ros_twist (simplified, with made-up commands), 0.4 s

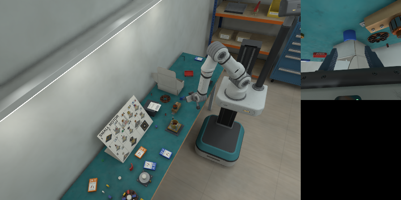R 203 -347 108, -42 -58 -69, 80 -61 2, 62. Base. Camera 1222 -24 1273, -55 -39 -74, -47 88 -11

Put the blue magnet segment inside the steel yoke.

twist: {linear: {x: -0.042, y: -0.048, z: -0.060}, angular: {x: 0.02, y: 0.05, z: 0.04}}
gripper: {position: 0.062}
cmd_vel: {linear: {x: 0.000, y: 0.000}, angular: {z: 0.000}}
